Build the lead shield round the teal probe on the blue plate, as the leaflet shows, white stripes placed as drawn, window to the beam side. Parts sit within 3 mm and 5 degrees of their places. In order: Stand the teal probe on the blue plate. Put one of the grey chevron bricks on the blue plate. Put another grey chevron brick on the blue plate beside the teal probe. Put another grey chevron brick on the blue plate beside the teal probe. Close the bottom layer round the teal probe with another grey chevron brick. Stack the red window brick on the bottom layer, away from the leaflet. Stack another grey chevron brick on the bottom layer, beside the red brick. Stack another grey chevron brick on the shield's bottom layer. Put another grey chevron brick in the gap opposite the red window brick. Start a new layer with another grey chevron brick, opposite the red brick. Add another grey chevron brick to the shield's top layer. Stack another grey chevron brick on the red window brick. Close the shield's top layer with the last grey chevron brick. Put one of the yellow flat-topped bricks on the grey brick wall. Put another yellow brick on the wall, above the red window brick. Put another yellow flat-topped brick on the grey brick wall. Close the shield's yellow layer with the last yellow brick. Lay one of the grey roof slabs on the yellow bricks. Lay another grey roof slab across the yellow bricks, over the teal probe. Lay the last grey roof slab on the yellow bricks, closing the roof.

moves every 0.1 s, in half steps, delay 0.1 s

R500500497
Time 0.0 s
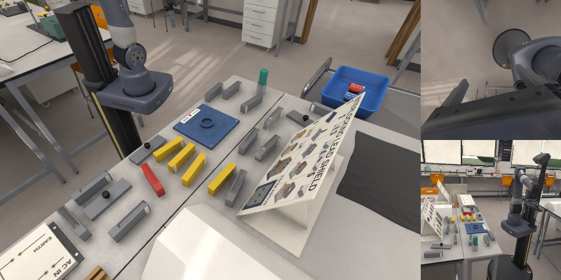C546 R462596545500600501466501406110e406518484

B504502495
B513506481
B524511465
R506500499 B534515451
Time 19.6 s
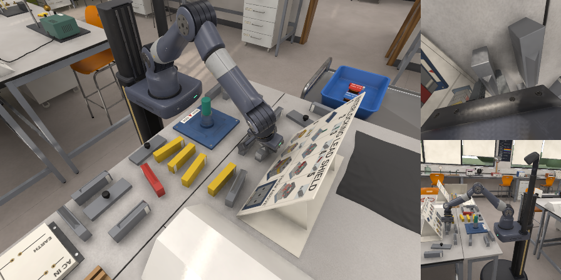C546 R553656389529591530429499570025e490556426

R497420500
R492394501
R488382503
R477386510501498498500
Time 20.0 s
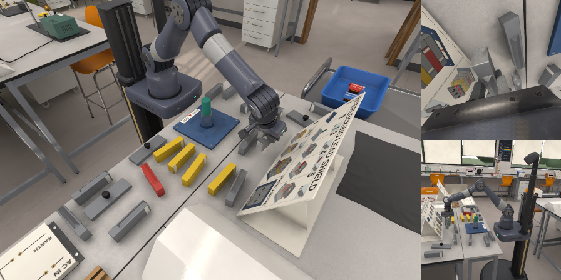C546 R551637390529591530428500570025e485547432

R466396519
R448418529500498500500
R433450539500496500500
R419474547501496498500
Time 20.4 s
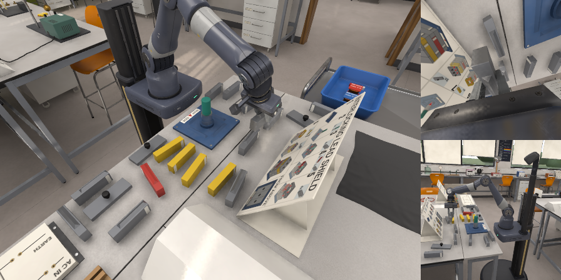C546 R541621396528591531427500568025e476536440

R407484553501496498500
R405488556500496500500
R401488558500496500500
R402488557500496500500
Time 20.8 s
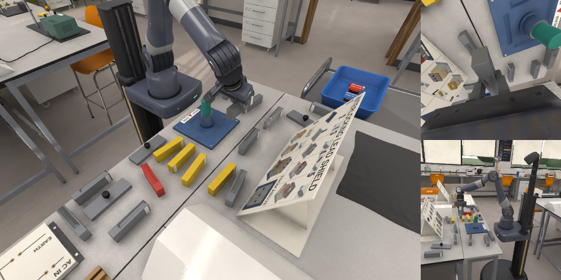C546 R521620408528591531425500566025e464526452

R401490558502494501500
R402490557503494500500
R402490557
R409492554500496500500
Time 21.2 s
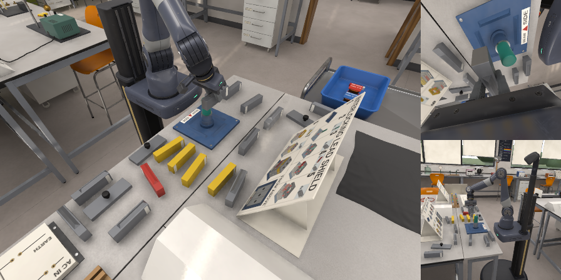C546 R500619421527591532423500564025e452520466

R414498551
R429522541502496501500
R443552532
R459574521503498500500
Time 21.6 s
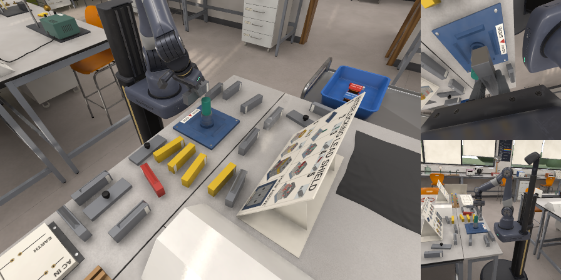C546 R484626431526591533421500562025e447518473

R475582514
R487572508500498500500
R492556504
R496536499
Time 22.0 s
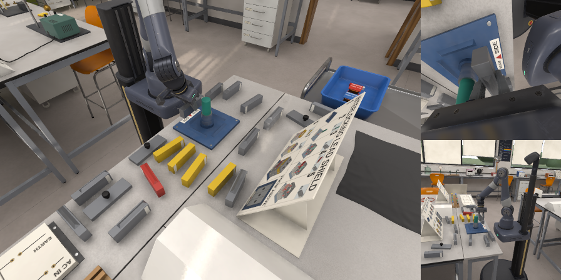C546 R481643433526591533421500561025e451521460

R497522500
R497508500
R497498500
hold
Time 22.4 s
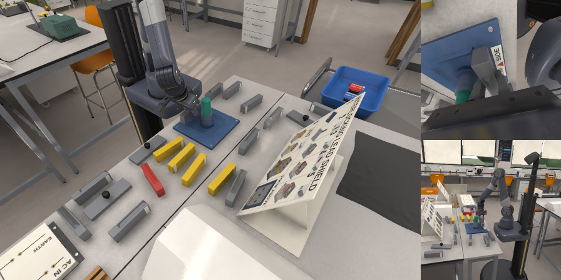C546 R481648433525591533421500561025e452522456

hold
R500496500
R500502500
R500510500
R500516500
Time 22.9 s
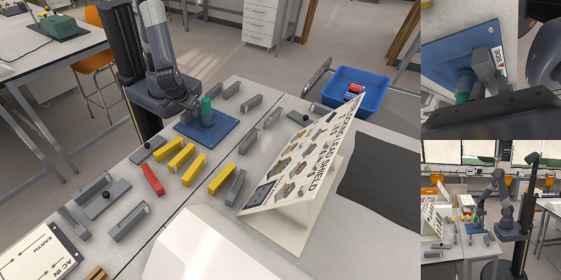C546 R481650433526591533421500561025e453523453

R498514499
R497510500
R497504500
hold
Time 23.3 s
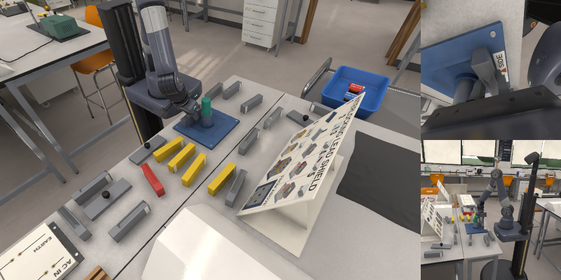C546 R481654433526591533421500561025e454525449

R498494499
hold
hold
R499500502500500500515
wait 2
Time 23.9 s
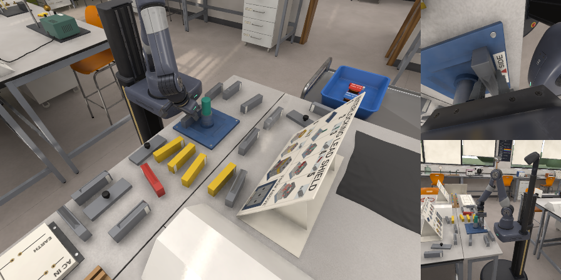C546 R481654433526591533421500561030e454525449

hold
R500498500
R500488500
R499472502
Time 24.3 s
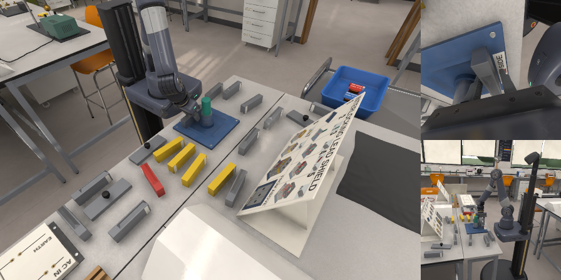C546 R481654433526591533421500561040e454525449

R497456500
R494446495
R478452476
R458466453
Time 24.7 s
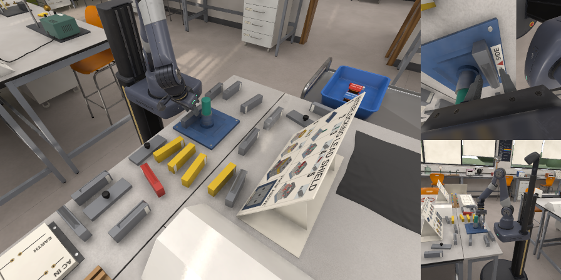C546 R480644432526591533421500561040e450521459

R439482431
R426494419
R419498411
R421500413
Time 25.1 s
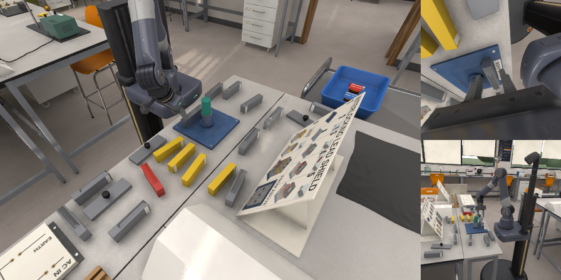C546 R466640416526591533421500561040e445524451

R421502413
R419502411
R421502413
R421502413500500500500
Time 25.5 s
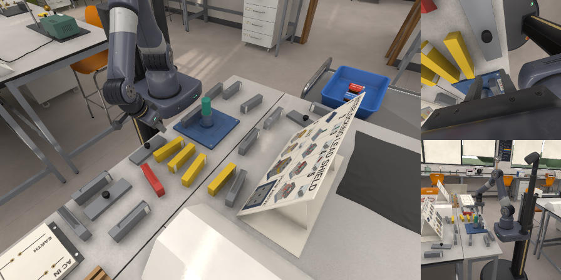C546 R447640397526591533421500561040e437530437

R422502414
R421502413
R418500413
R419500414
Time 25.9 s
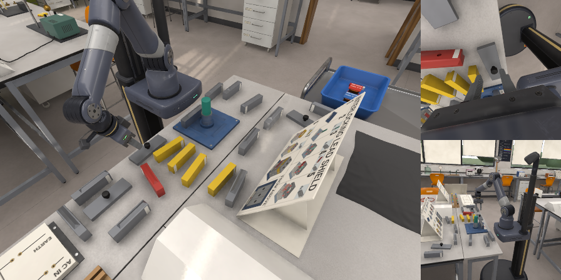C546 R429640378526591533421500561040e428541425

R422502414
R422502414
R431502423500502500500
R441504435
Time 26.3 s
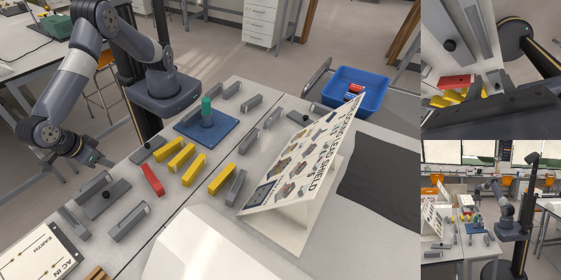C546 R412640359526591533421500561040e419557412

R456508452
R470510467
R486506485
R496504495
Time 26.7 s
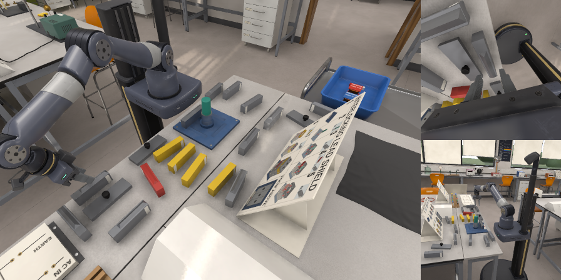C546 R402642349527590534421500562040e415568407

hold
hold
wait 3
R503498502
R505498504
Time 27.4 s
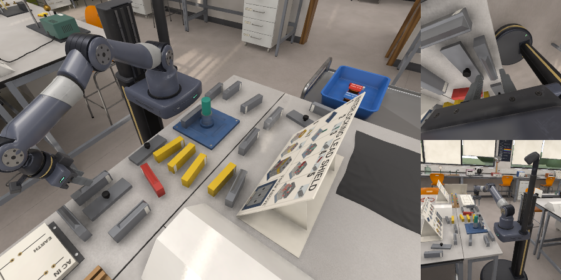C546 R402643349526591533421500562040e415568407

hold
hold
hold
R500506503
R502516504
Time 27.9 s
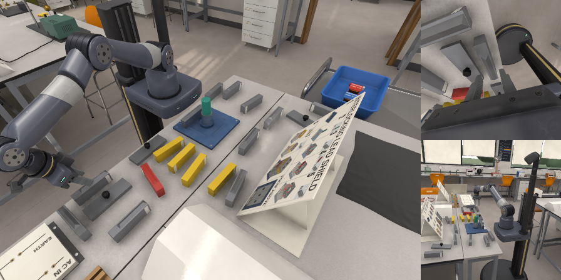C546 R403643349526591533421500562040e415568407

R504532505
R506544505
R506546505500498500500
R502542504
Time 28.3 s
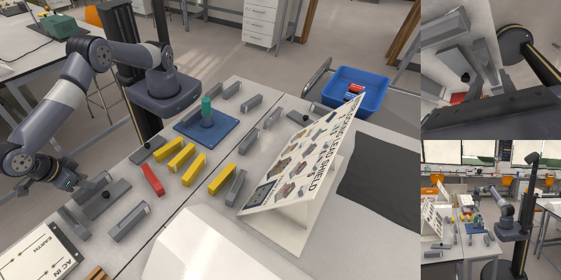C546 R404651350526591533421500562040e415571405

R500528503
R500516503
hold
hold
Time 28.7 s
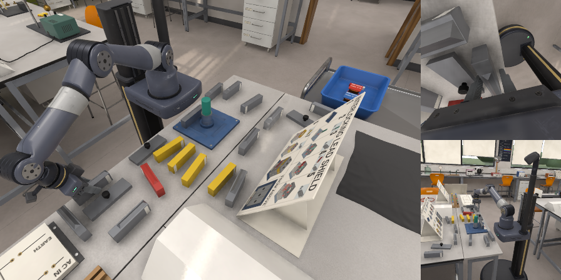C546 R404657350526590534421500561040e415573405

R500498500
hold
hold
R500498503499500502460
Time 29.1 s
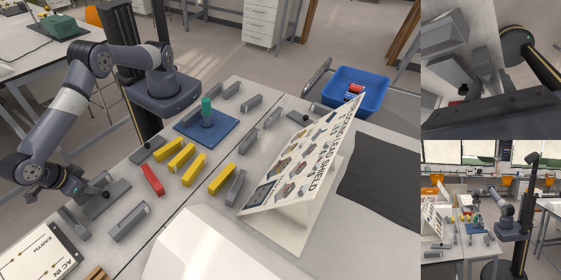C546 R403657350526591534421500561040e415573405

hold
R502498501500500500500
hold
hold
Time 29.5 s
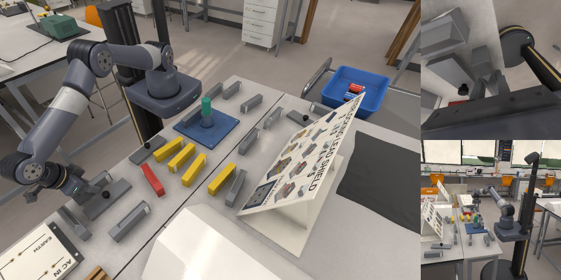C546 R403657350526591533421500561025e415573405

hold
R502496501
R502488501
R503474502
R508446506500496500500
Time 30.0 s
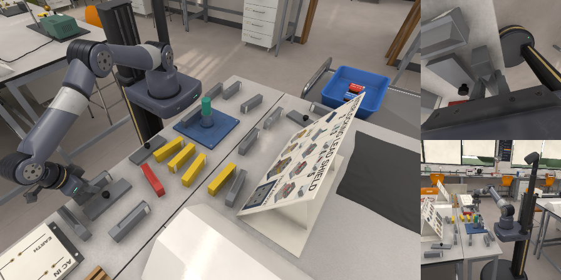C546 R404656350526591534421500561025e415572405

R516426515497492500500
R537426531493480500500
R559438545492468501500
R572460554492462501500
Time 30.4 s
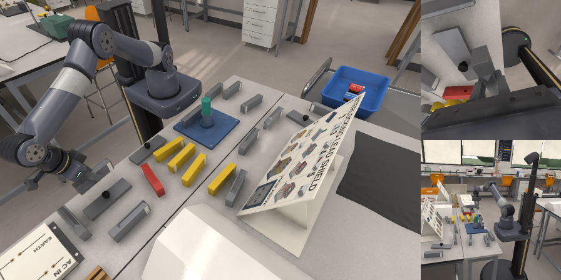C546 R412643356520592533412502548025e422556412

R577480558492460501500
R577486558493458502500
R577484558496458502500
R580484560496456502500
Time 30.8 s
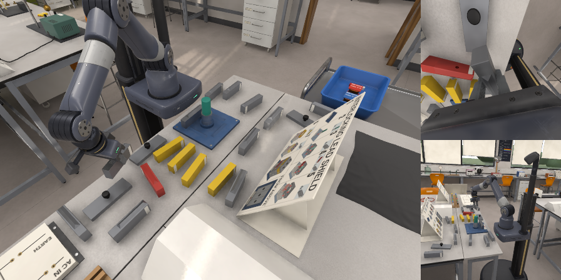C546 R429641368507595532402502518025e435542422

R580484560496456502500
R580484560498458503500
R580482560500458503500
R577482558502458501500
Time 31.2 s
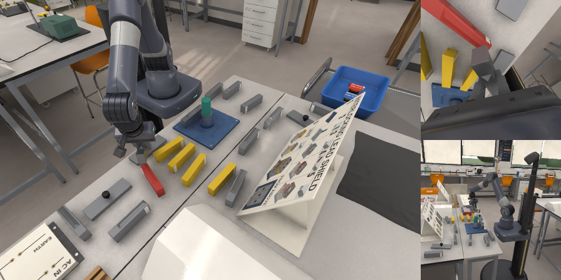C546 R447639381495595530401499485025e446533432

R578484559503456502500
R578486559504458505500
R580486560505458504500
R578488559506458502500
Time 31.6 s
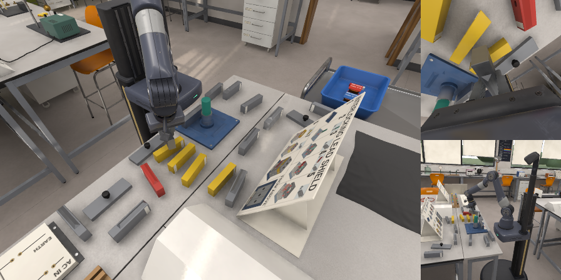C546 R463638392484595528410497457025e454530439

R578490559508458503500
R573492555509460504500
R567492551509464504500
R553496540508472503500
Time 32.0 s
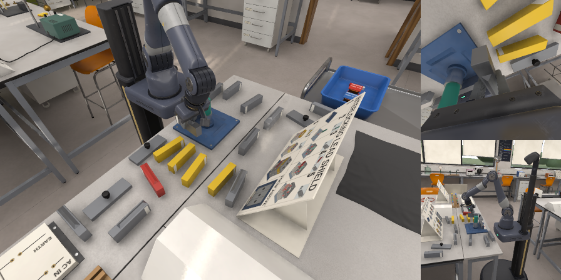C546 R482638406471592526430498428025e465529446

R542498531508480503500
R524500518506488502500
R512500507502494501500
hold
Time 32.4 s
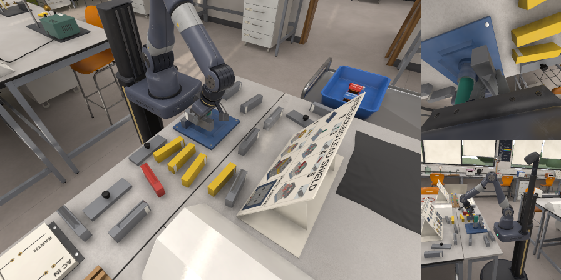C546 R488639411467591526439500421025e470530447

hold
R499492502
R499492502
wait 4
R496492499
hold
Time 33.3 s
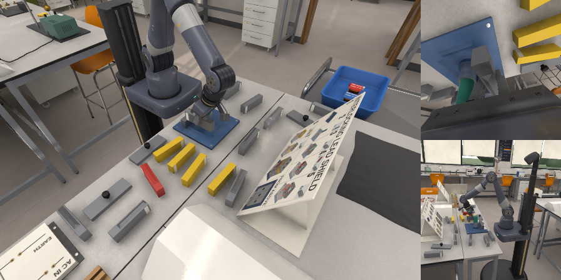C546 R488639411467591526439500421025e470530447

hold
hold
R499498502
R499506502
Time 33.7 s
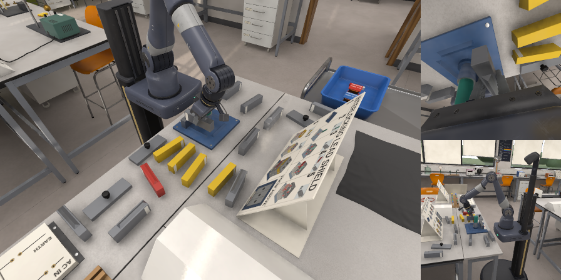C546 R488640411467591526439500421025e470530446

R498518503
R496528502
R498532503
R499532504
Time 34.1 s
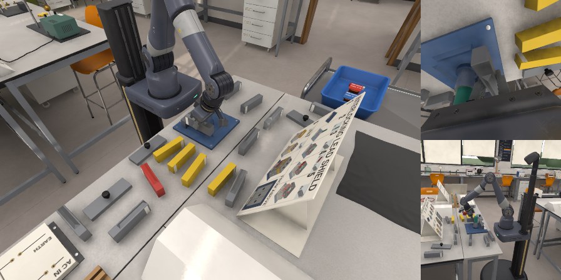C546 R487647411467591526439500421025e472533443

R498526506
R498518506
R500508503
R500500500
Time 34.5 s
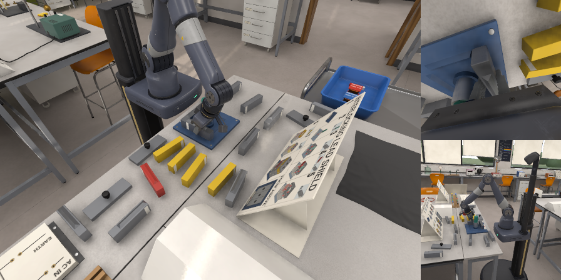C546 R487654412467591526439500421025e475535440

R500494500
hold
hold
R497502500500500500515
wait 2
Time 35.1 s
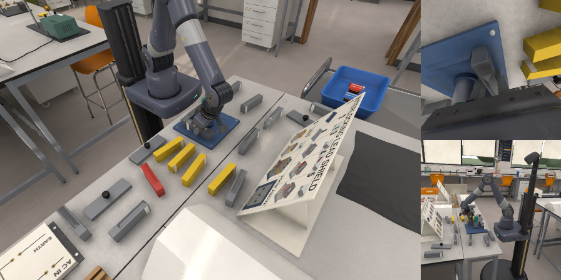C546 R487654412467591526439500421033e475535440

hold
R499492502
R499476502
R499452502
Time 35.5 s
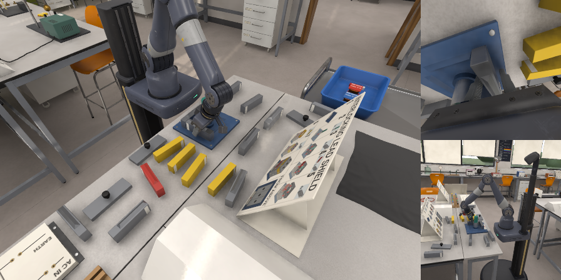C546 R487653412467591526439500421040e474534441

R499422502
R502400504500498500500
R507388508500494497500
R520400517500486497500
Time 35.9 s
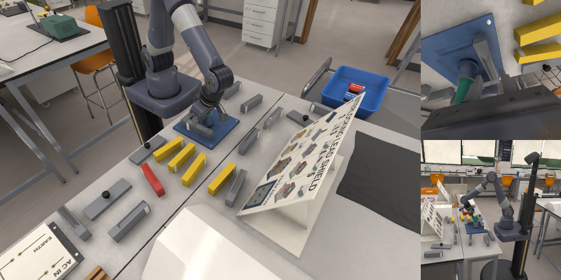C546 R488635413467591525440500420040e467526452

R537428531499474494500
R559464545499460492500
R573500555499448492500
R582524564498442493500
